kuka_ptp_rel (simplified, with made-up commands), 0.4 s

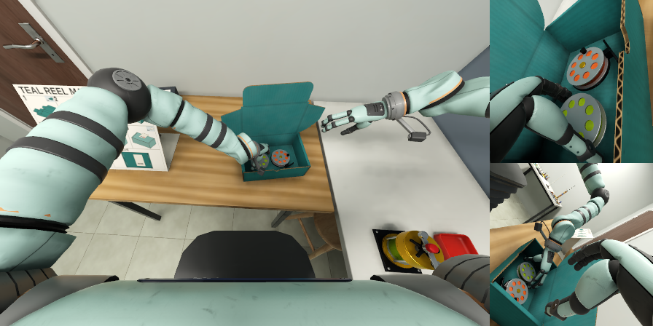R joints 106 90 -122 105 -16 57 44, 440 -261 221, 19 37 -91, -8 93 36, 62, tips 13 2 104, 18 76 105, 3 77 105. L joints 97 20 -116 92 44 -41 106, 463 -64 16, 0 0 -100, -77 63 0, 81, tips 13 13 102, 18 -88 104, 3 -90 105. Torso joints 251. Base. Head 0 53. Camera 126 -2 580, 50 0 -87, 0 -100 0

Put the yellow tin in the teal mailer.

R: GRIP(61.9)
L: PTP_REL {A1 0.33, A2 0.21, A3 0.07, A4 0.38, A5 0.28, A6 -0.10, A7 -0.03}
L: SET_thumb({thumb_x -0.3, thumb_y -0.9, thumb_z 0.3})
